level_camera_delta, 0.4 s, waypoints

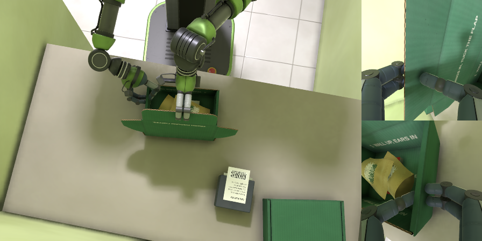R -121 1324 319, 38 78 -49, -92 37 -13, 10, tips 0 -13 128, 12 13 130, -12 13 130. L 1 1097 206, -8 45 -89, 3 89 45, 2, tips 0 6 122, 12 -13 130, -12 -12 130. Base. Camera 1383, 0 98 18, 100 0 0

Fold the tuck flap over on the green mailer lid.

R500499500500500499490t500516488i500486493m500486493 L504530533463500503498t500494500i500514491m500515491 B500501500
